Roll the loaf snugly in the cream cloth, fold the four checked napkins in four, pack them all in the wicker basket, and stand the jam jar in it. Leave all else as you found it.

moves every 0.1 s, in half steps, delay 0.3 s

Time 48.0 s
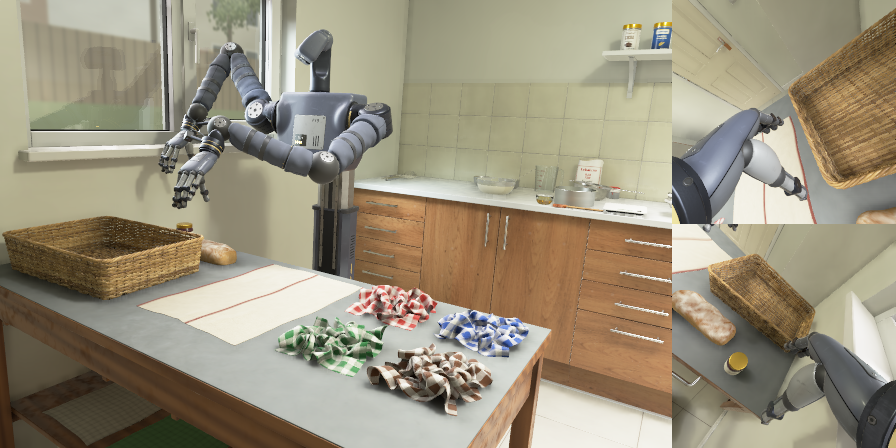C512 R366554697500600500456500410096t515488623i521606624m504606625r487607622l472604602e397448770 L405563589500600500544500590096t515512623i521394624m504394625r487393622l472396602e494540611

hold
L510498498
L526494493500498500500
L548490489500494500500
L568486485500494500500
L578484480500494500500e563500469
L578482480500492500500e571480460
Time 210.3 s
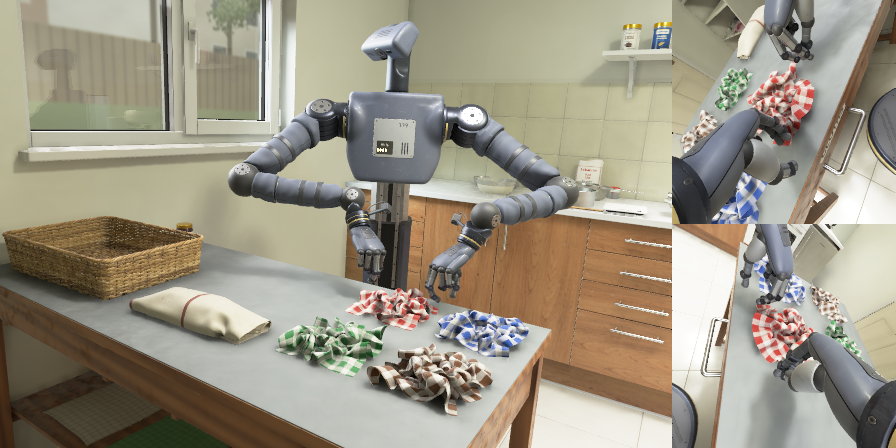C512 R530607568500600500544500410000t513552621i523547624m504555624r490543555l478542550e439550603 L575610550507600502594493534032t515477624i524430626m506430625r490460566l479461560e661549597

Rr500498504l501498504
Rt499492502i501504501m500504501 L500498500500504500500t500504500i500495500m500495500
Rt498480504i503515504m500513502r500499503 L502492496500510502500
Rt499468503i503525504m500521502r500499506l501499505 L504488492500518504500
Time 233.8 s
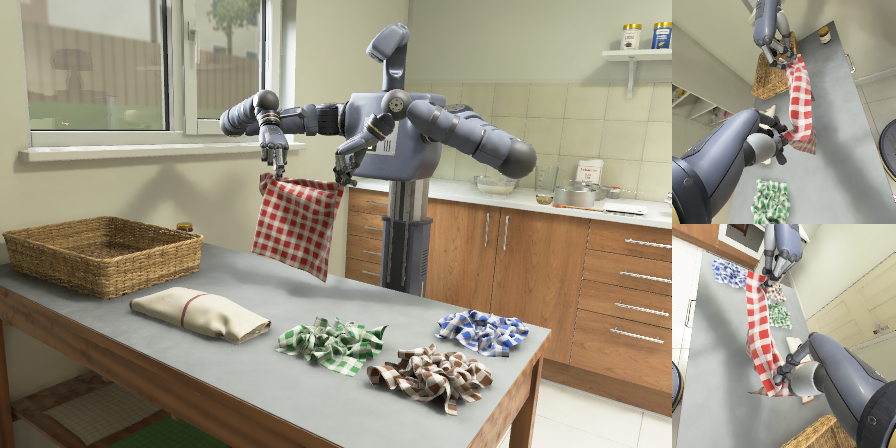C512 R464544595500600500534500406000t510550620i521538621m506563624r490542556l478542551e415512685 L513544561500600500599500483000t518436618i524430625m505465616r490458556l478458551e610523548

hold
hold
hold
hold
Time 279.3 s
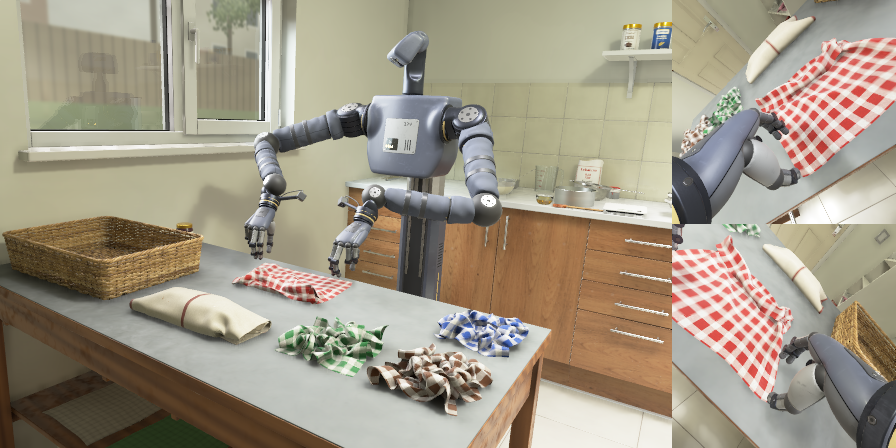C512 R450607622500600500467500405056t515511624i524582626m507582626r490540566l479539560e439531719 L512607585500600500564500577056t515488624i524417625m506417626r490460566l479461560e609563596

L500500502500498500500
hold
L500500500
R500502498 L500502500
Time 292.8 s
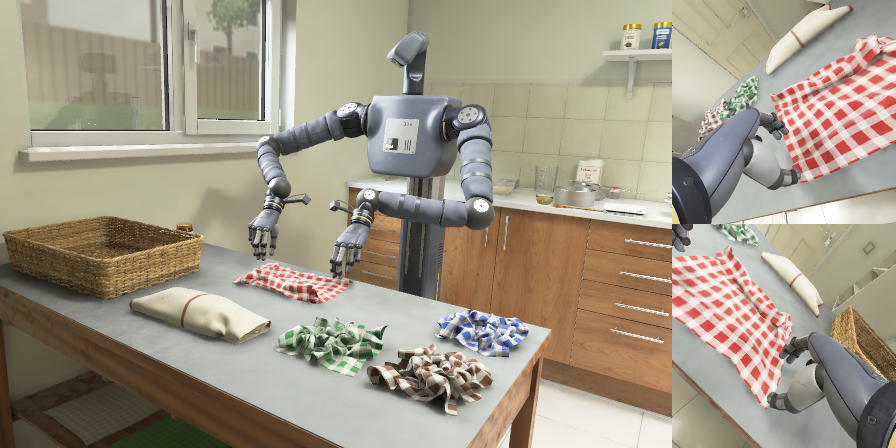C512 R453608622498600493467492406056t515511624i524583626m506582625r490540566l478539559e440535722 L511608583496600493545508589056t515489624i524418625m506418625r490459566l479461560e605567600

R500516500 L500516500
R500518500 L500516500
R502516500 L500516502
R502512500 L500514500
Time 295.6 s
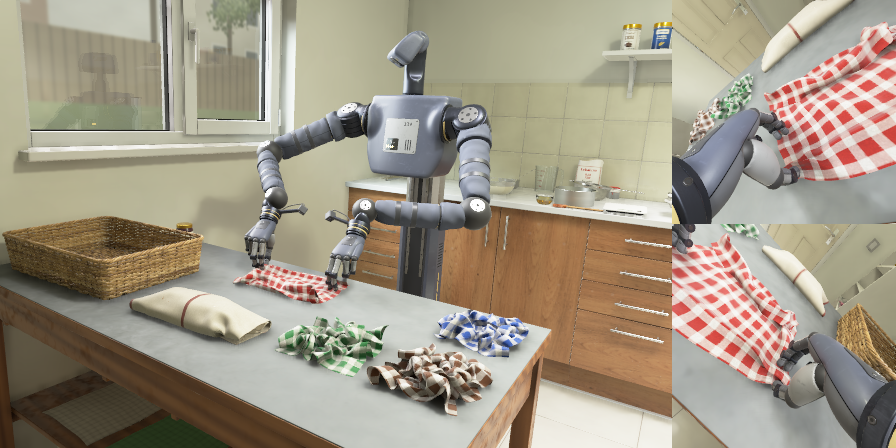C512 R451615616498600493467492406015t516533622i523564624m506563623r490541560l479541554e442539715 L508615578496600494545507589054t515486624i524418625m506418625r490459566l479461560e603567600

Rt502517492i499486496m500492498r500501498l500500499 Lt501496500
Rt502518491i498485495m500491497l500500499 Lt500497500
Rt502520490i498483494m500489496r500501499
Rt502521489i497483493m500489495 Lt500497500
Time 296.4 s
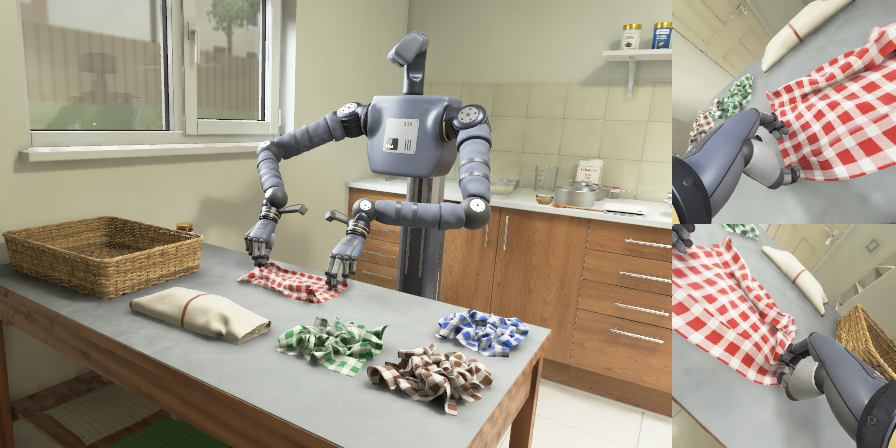C512 R451615616498600492467492406000t518546619i523558624m507553622r490543556l478542551e442539715 L508615578496600493545508589054t515487624i524418625m506418625r490459566l479461560e603567600

Rt501522488m502491496 L500506500502500498500
Ri494479491m501490495 L500508500504500496500t500499500
Rt500523487i498476490 L500508502508498496500
Rm498490494 L502508502508498496500t501501500
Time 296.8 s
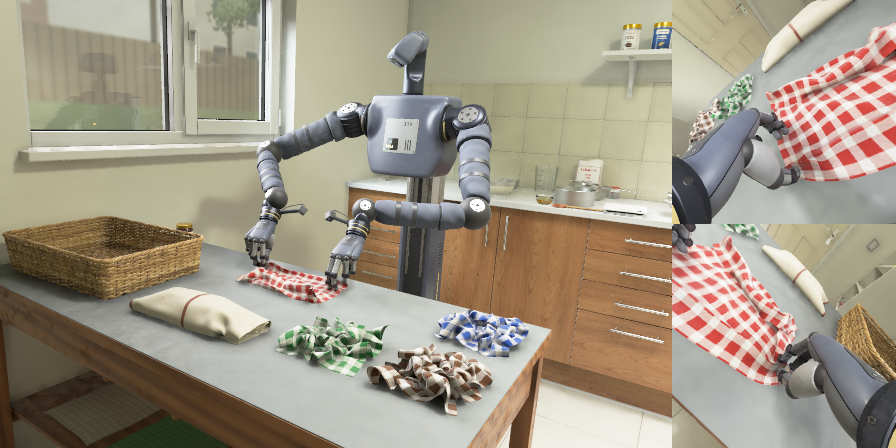C512 R451616616498600493467492406000t518549619i523559626m506549621r490543556l478542551e442539716 L508615578496600494545507589054t515487624i524418625m506418625r490459566l479461560e603567600

L502508502506500496500t501502501
Ri499474489 L502508502504500496500t501493500i500508500m500508500
Rm500491495 L502508504t500489500i500512500m500512500
L504508506i500512500m500505500
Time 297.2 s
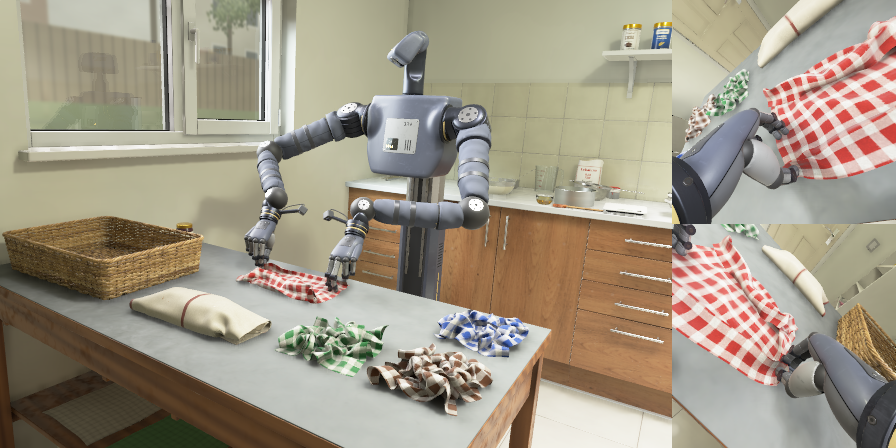C512 R451615616498600493467492406000t520549619i520561626m505546621r490543556l478542551e442539716 L509615578499600499544501590052t515485624i524418625m506418625r490459566l479461560e602566600

Rt499522487 L506508508t500490500i500511500m500498500
Rt499522487i492475490 L506508510t501496499i500502500m500505499
L506508508t502482495i499508498m499515497r500500498l500500498
Rt499522487 L504508508t503469488i498515495m499523494r500500497
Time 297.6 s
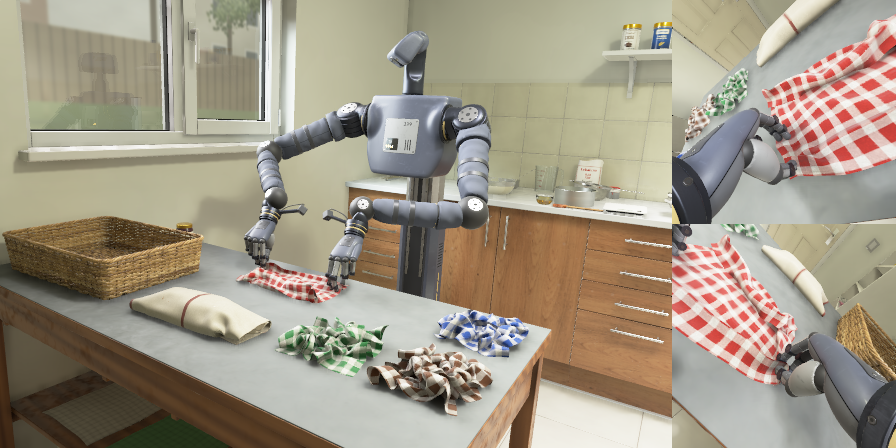C512 R451615616498600493467492406000t522551619i527560626m505540618r490543556l478542551e442539716 L508615578500600499544500590036t515476624i524428625m507422626r490459566l479461560e601566600

Rt500523487i494474489 L506506508t504468486i498519494m499520494l501500497
L504504508i498516495m500514496r500500497
Rt500523486 L504504504t503484492i498515495r500500497l501499497
Rt500523486i493473488m500497498 L504504506t503484492m500509497
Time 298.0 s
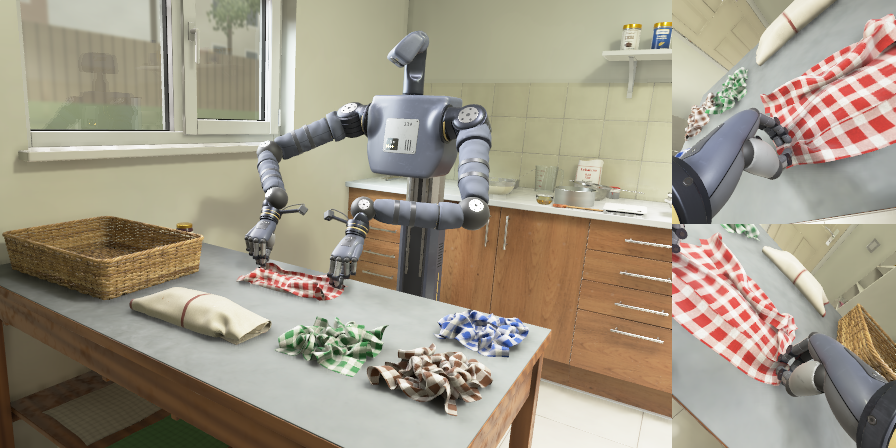C512 R451615616498600492467492406000t520551619i525560627m505539617r490543556l478542551e442539716 L509616580500600500544500590009t516459620i523436624m506434623r490459564l479461558e602567600

L506504508t502486494i498514496r500500497l500500498
L506506508t502489496i498513497m499507498l500500498
L506506506t501495499i498510498m499505500r500499497l500500498
L506506508t500499500i498508498m500504500r500499497l500499498
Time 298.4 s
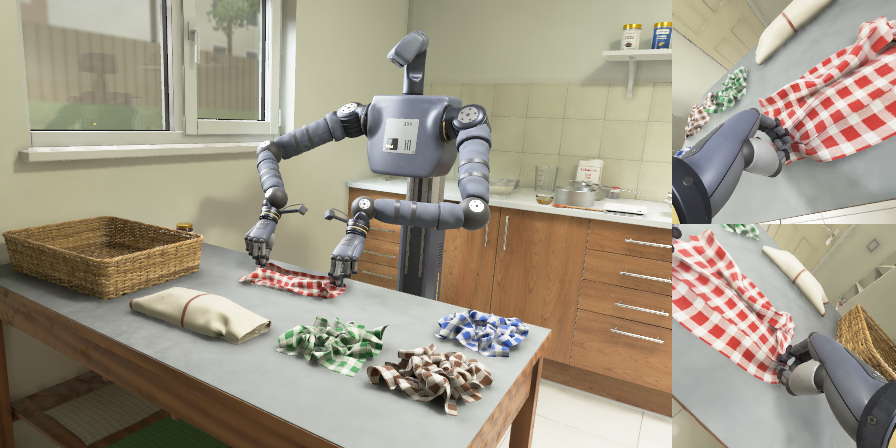C512 R451615616498600493467492406000t520551620i526561627m505539618r490543556l478542551e442539716 L510616582500600500544500590000t516452618i524439624m506440622r490460561l479460555e602567601

L506508508t500501501i498507498m500502500l500499498
L506508508t500504502i499505499m500501500r500499498
L506508510t500505502i499504499l500499499
Lt500506502i500502499m501500500r500499501l500500501
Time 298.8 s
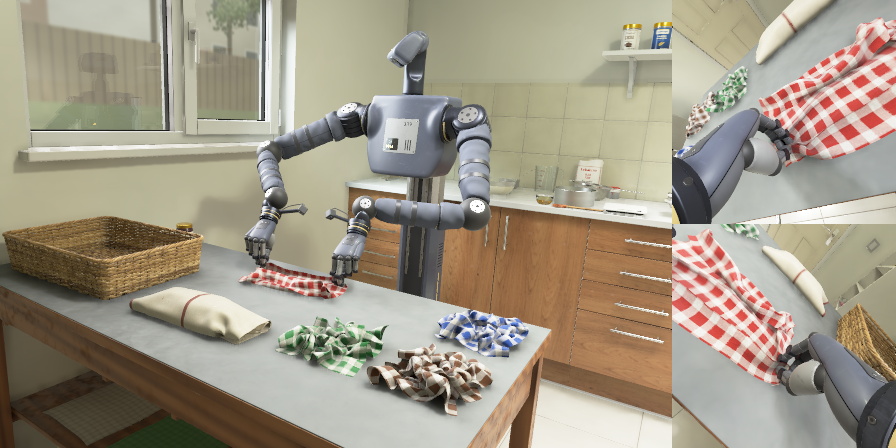C512 R451615616498600493467492406000t520551620i526561627m505539618r490543556l478542551e442539716 L511615583500600500544500590000t516453620i524440625m506440624r490459557l479460552e603567601

L504506508t500505502r500500502l501500502
L504506506t500505502i500501500m500499501r500500503l501501503
Lr500501503l501501503
Lt499504502r500501503l500501503
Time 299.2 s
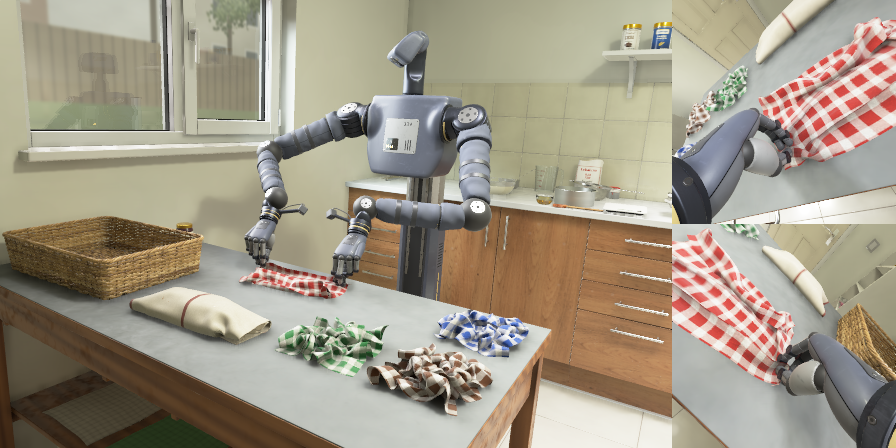C512 R451615616498600493467492406000t520551620i526561627m505539618r490543556l478542551e442539716 L511615584500600500544500590003t516458622i524442625m506439624r490458557l478459552e604568601

Lt499504501r500501503l500501503
Lr500500503
hold
Lt500502501l500500501
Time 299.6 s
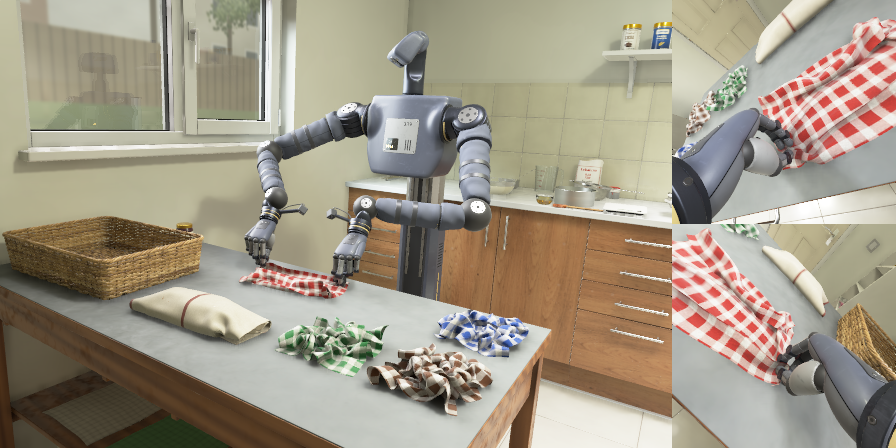C512 R451615616498600493467492406000t520551620i526561627m505539618r490543556l478542551e442539716 L511615584500600500544500590005t516460623i524442625m506438625r490459561l479460555e604568601

Lt501492497i499506498m500505498
Lt502479491i498512495m500511495r500500498l500499499
Lt504469483i497518492m499517492r499500497l501499498
Lt504475486m499513494l501499498
Lt504478487r500500497l501499498
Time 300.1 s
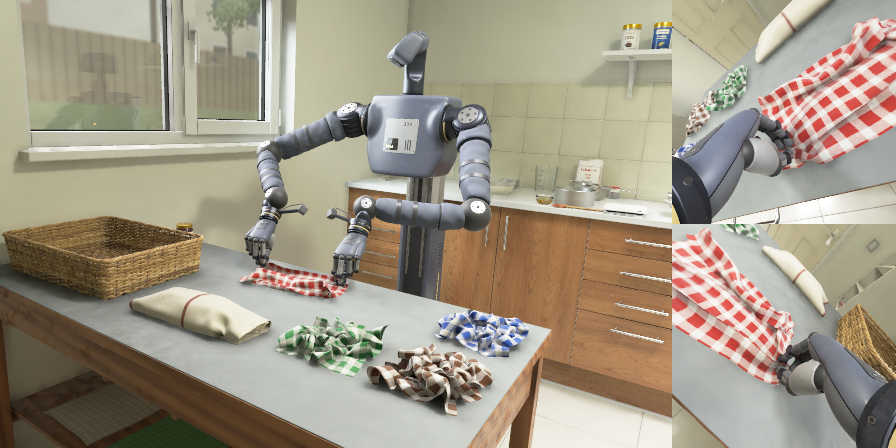C512 R451615616498600493467492406000t520551620i526561627m505539618r490543556l478542551e442539716 L511615584500600500544500590001t516457622i523443625m506440624r490459563l478461557e604568601

Lt504477487m499511495l500500498
Lt504477486i495514494r500499497l500500498
Lt504477486i495515494m500511495l500500498
Lt504481488r500499498l500499498
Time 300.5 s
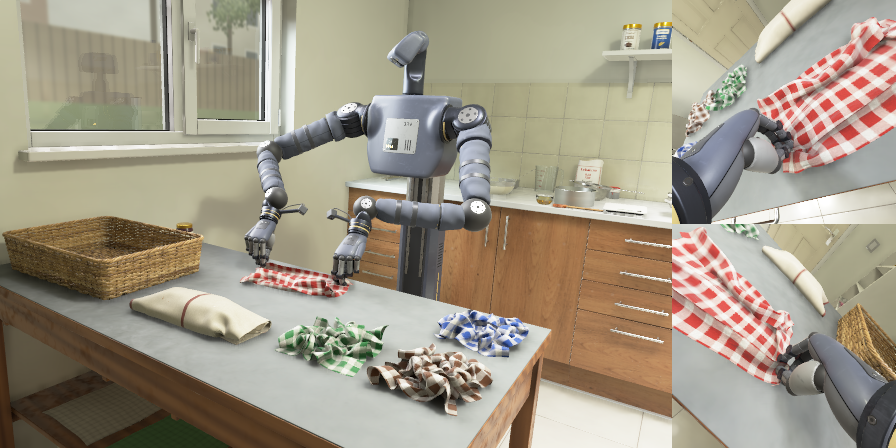C512 R451615616498600493467492406000t520551620i526561627m505539618r490543556l478542551e442539716 L511616584500600500544500590000t516450620i525447623m506445622r490459560l479459555e604568601

Lt500512507i500498502m502494505r500501506l501501504
Lt499510506i499501501m501497504r500502509l501502507
Lt499508505i499502501m501499504
Lt499504503i499504500m501501502
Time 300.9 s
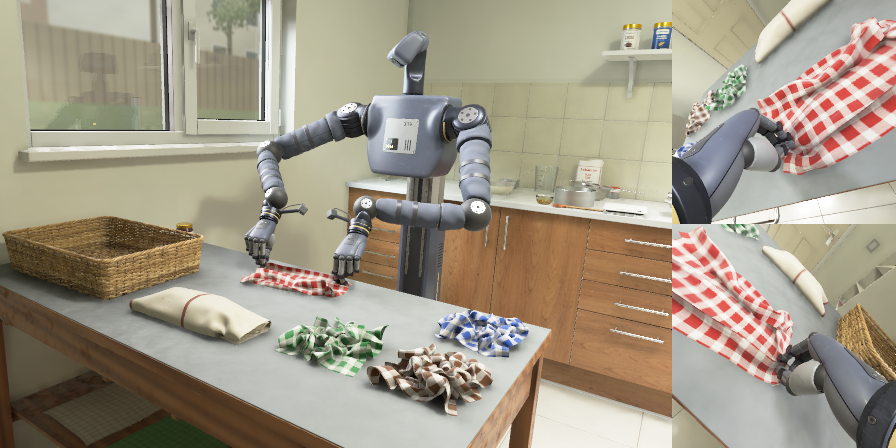C512 R451615616498600493467492406000t520551620i526561627m505539618r490543556l478542551e442539716 L512616584500600500544500590000t516447619i525448624m505449621r490458557l478459552e604568601

Li499505499m500502501
Lt499502502i499506499m500503501
Lt500495497i497508497m500503498r500500499
Lt502479490i494516494m499511494r500500497l500500498
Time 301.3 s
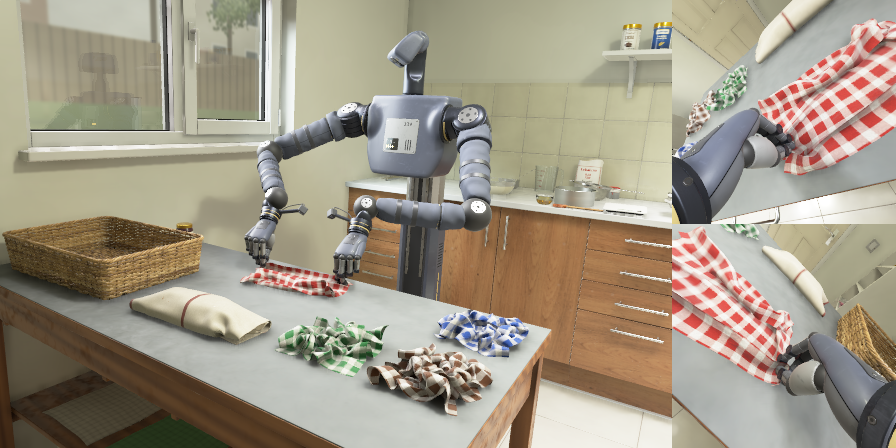C512 R451615616498600492467492406000t520551620i526561627m505539618r490543556l478542551e442539716 L512615584500600500544500590000t516451623i525448626m506450624r490460566l479461559e604568601

Lt504466480i492522490m498517489
R500498500502502500500 L500504500t504466480i492523489m498518489r500500497l501500497
R500492500502504500500 L500498500500502500500r500500497e502494492
R502486500502506500500 L502490502i493520490r500500497l501499497
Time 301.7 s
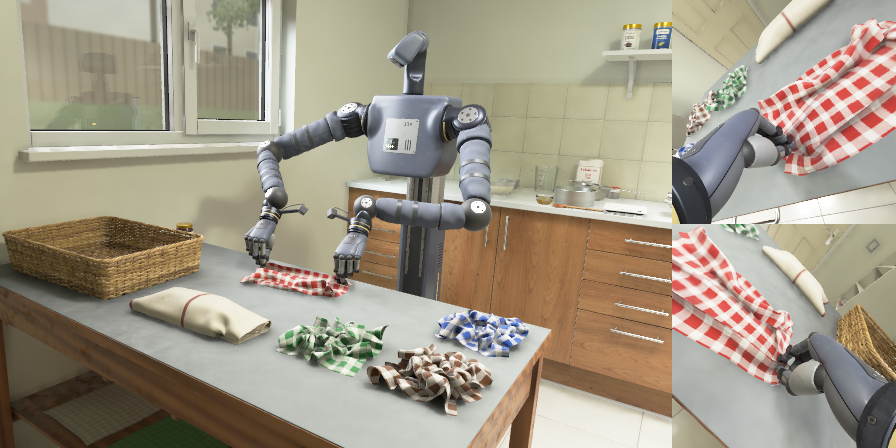C512 R451615616498600492467492406000t520551620i526561627m505539618r490543556l478542551e442539716 L512615584500600500544500590000t515449623i524449626m506451625r490460564l479461558e604568601

R502480502504506500500 L502480502500504500500r500500497
R504476502504506498500 L500476500r500500497l500500498
R504476502504508498500 L500476500500502500500r500499497l500500498
R504478502504508498500 L500476500500504500500t505467480m498518489l500499498
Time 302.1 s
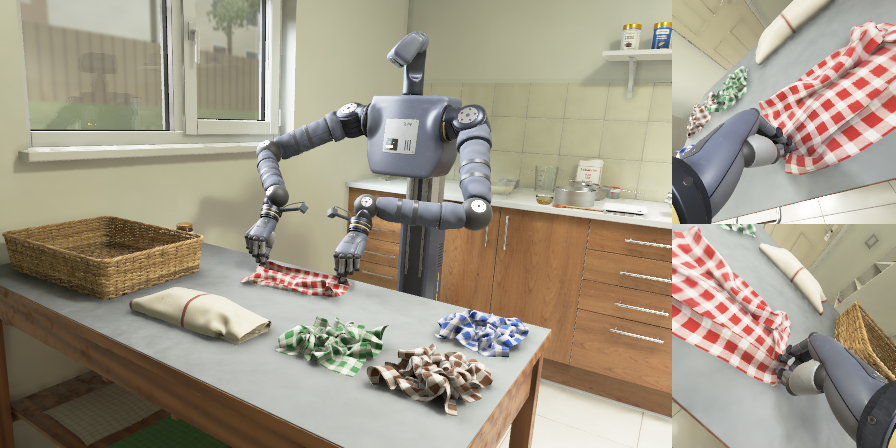C512 R451613616498600494464494407000t520551620i526561627m505539618r490543556l478542551e442539716 L512614585501600500545500589000t516448623i524451625m506452625r490460561l479460555e604567600

R504478502504506498500 L500476498
R504482502504504500500 L500482498r499499499l500499499
R502492500502502500500 L500492500l500499499
R500498500 Lt499508501i499499500m500497500r500499502l500500502
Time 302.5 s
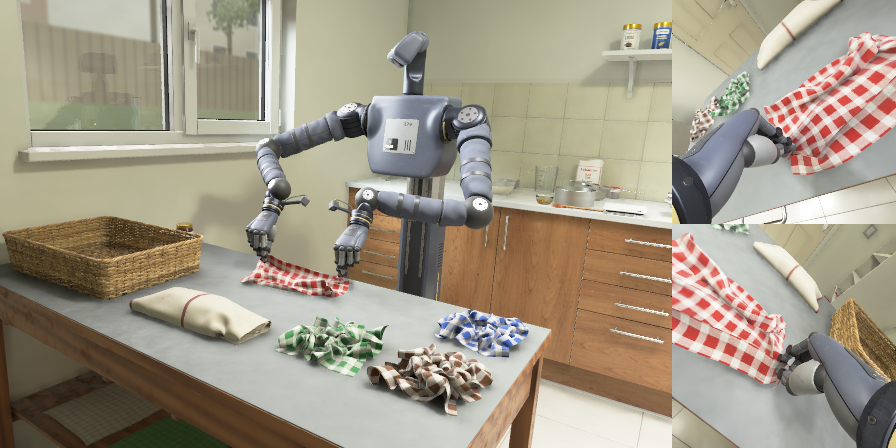C512 R452608617499600497459497409000t520551620i526561627m505539618r490543556l478542551e441537715 L512609584501600500548500588000t516448623i524451625m506452625r490459558l479460552e604566599

R500500500 L500500500r500500505l500501504
Lr500501506l501502505
Lt500490494i497509496m499506497r500500499l501500500
Lt500490495i498508497m499505498l501499498
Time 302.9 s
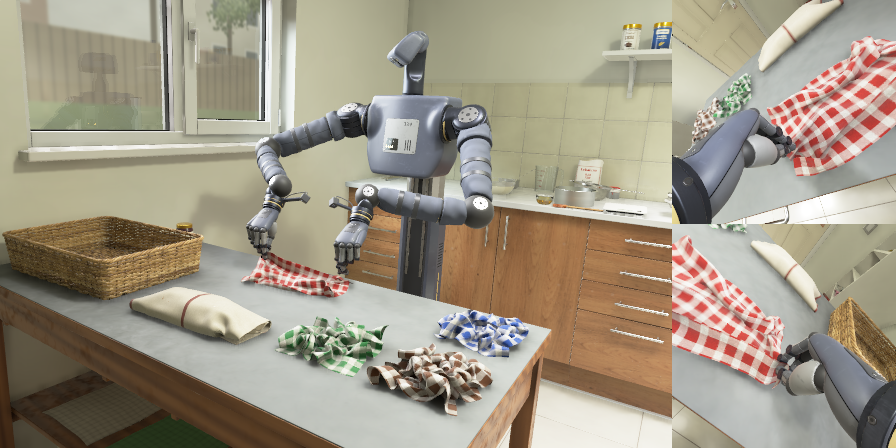C512 R452607617499600499458498409000t520551620i526561627m505539618r490543556l478542551e441536715 L512607584501600500548500588000t516450623i525449626m506451625r490459558l478459553e604565598

Lt500496497i499505498m499502499r500500498l500500498
L502500500498500500500t499504500i500498501m500497501r500500501l501501501
L504500498496500502500t498518502i502486502m500485503l501501504
L506500498496500504500t498529502i501478501m500475503r500500502l500501504
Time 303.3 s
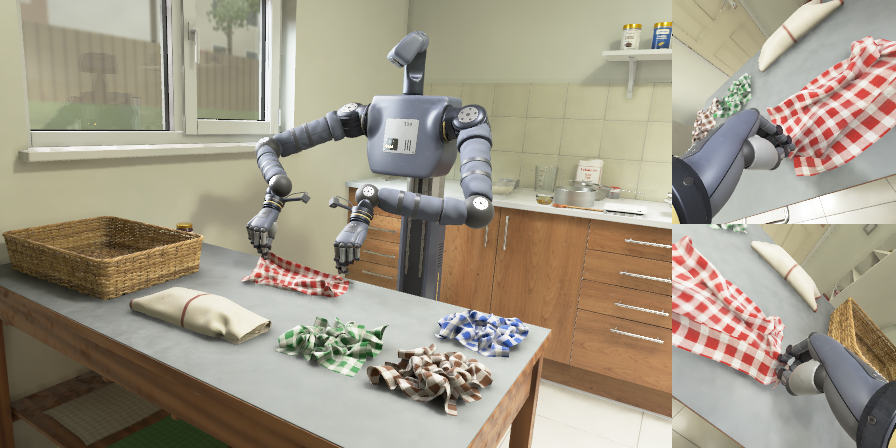C512 R452607617499600499458498409000t520551620i526561627m505539618r490543556l478542551e441536715 L512607584501600500548500588000t515450621i525450625m504452624r490459559l479459554e604565598

Lt498529502i501483500m499481502r500500502l500500502
L502500500498500502500i500487500m501487500r500500502l500500502
Lt501506500i499494499r500500502l500500502
L502502500t501501501m502496500r500500502
